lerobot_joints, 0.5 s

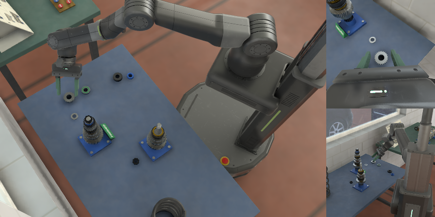R joints -26 85 31 48 72 71, 649 411 54, -30 64 -70, 91 42 0, 59. Torso joints 429. Base. Camera 85 864 1397, 13 -39 -91, -89 -46 7
{"j1.pos": -25.7, "j2.pos": 84.8, "j3.pos": 31.0, "j4.pos": 48.4, "j5.pos": 71.6, "j6.pos": 71.2, "grip.pos": 54, "t1.pos": 429.3, "forward.pos": 0.0, "left.pos": 0.0, "turn_left.pos": 0.0}

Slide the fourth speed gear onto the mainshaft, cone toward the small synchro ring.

{"j1.pos": -25.7, "j2.pos": 84.9, "j3.pos": 31.1, "j4.pos": 48.5, "j5.pos": 71.3, "j6.pos": 71.1, "grip.pos": 54, "t1.pos": 429.3, "forward.pos": 0.0, "left.pos": 0.0, "turn_left.pos": 0.0}
